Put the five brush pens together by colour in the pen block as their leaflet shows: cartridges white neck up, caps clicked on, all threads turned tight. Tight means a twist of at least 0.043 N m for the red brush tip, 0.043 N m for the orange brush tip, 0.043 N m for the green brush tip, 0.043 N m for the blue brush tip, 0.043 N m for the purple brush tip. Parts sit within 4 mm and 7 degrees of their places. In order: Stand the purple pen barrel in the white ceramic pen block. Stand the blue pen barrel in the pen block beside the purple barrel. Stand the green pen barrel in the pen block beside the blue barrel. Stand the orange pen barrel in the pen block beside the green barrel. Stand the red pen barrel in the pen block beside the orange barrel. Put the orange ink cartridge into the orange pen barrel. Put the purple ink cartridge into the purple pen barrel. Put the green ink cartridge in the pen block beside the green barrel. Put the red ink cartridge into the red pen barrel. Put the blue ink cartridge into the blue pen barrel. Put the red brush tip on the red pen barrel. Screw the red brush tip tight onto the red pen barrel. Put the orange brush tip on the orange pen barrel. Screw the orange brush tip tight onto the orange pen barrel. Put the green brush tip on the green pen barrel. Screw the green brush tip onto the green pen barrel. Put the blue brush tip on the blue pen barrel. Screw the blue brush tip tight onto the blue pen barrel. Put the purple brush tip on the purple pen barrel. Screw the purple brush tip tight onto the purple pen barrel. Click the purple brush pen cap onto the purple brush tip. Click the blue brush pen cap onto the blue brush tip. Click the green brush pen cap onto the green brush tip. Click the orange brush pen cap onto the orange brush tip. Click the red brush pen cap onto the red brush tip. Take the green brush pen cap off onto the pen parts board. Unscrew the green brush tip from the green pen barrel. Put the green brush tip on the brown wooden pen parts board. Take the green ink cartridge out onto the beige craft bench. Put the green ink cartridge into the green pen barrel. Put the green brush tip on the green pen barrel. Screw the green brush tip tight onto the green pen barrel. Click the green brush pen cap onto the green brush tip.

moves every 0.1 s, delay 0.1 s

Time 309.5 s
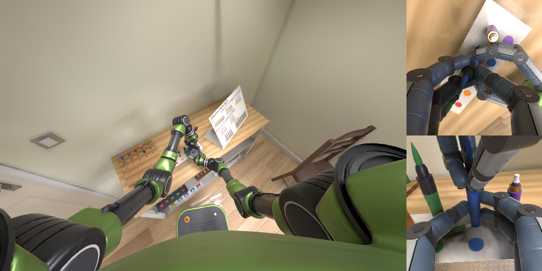C557 R480718366442510581581500559008t500487645i512512646m488512645e548655270 L480707366489599507584513447000t500508644i512486648m488498643e455642287

L500498498499521500500t500492497i500511496m500499501
L499498499t500498499i500504499m500499501
L498499500500500501500t500501500i500499500m500498501
L499499501500496500500t500503500i500498500m500496501
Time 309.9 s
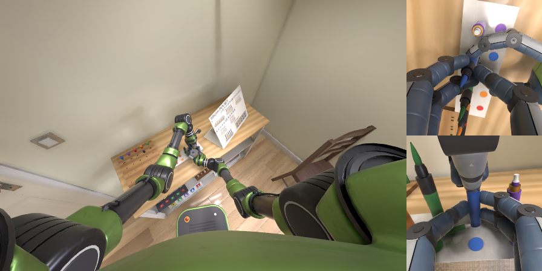C557 R480718366442510581581500559008t500487645i512512646m488512645e548655270 L480707366492599509562513423000t500507644i512485648m488500642e456640290

L499499500500492500500t500503500i500498499m500494501
L500499500501477500500t500504500i500497499m500492501
L500499500501459500500t500508501i500495499m500483504
L500499501501447500500t500508501i500496499m500480505
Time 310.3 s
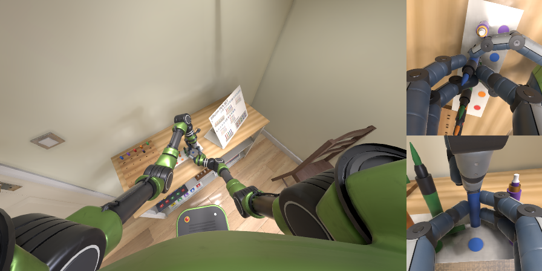C557 R480718366442510581581500559008t500488645i512513646m488512645e548655270 L480707366491599509568513427003t500511644i512482648m488499642e455640289

L500499500501444499500i500500499m500479504
L501499500501444499500t500503500m500488502
L501500500501443499500i500502500m500499501
L500500500501443499500t500501500m500504500
